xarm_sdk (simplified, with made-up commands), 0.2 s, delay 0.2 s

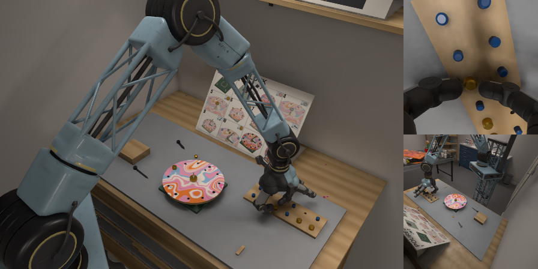R 719 136 891, 10 0 -99, 99 9 10, 19, tips 0 -22 158, 30 125 157, 0 20 160, -30 125 157. Camera 164 -516 1778, 32 74 -59, 92 -39 2
arm.set_servo_cartesian([719.3, 136.3, 891.2, 174.0, 0.3, 95.4])
arm.set_gripper_position(104)
arm.move_thumb(0.0, -22.1, 157.9)
arm.move_index(30.3, 124.9, 156.7)
arm.move_middle(0.0, 19.8, 160.4)
arm.move_ring(-30.3, 124.5, 157.0)

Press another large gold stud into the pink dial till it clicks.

arm.set_servo_cartesian([719.3, 136.4, 891.3, 173.9, 0.3, 95.5])
arm.set_gripper_position(31)
arm.move_thumb(0.0, -15.6, 157.9)
arm.move_index(30.3, 124.3, 156.4)
arm.move_middle(0.0, 12.1, 160.4)
arm.move_ring(-30.3, 124.2, 157.4)
